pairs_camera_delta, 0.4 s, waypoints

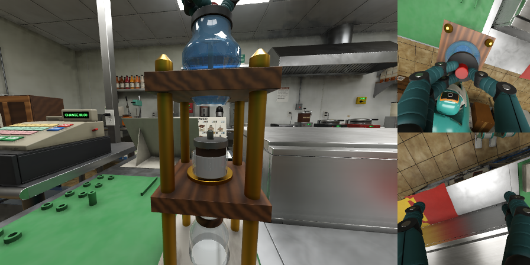R 402 -83 16, 0 99 13, -92 -5 40, 126, tips 0 -75 146, 12 74 147, -12 74 147. L 21 -172 183, 0 99 12, 99 -2 14, 12, tips 0 14 145, 12 -16 146, -12 -14 146. Base. Head 24 7. Camera 279, 0 -99 -13

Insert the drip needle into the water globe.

R: position x=+0 y=+0 z=+0 | L: position x=+0 y=+1 z=+0 rotation rx=-0.1 ry=+0.0 rz=+0.0 grip=+13 thumb thumb_x=+0 thumb_y=+9 thumb_z=+0 index index_x=+0 index_y=-8 index_z=+0 middle middle_x=+0 middle_y=-8 middle_z=+0 | base forward=+0 left=+0 turn_left=+0.0
